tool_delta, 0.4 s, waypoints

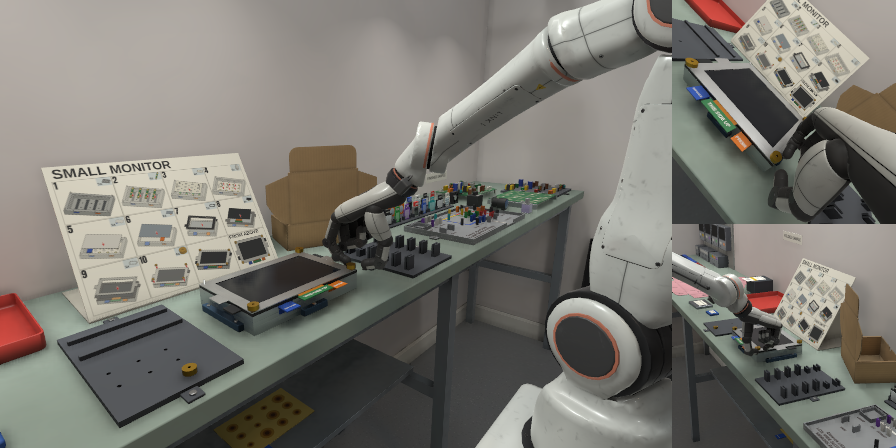R 38 299 790, -3 100 4, -89 -5 46, 11, tips 25 43 155, 25 88 156, 9 64 89, -14 61 80, -32 60 72. Base. Camera 339, 0 25 97, 100 2 0

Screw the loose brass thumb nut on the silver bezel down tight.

R521502500500506430499t500500500i501499498m500499502r500499502l501499502 B500502502
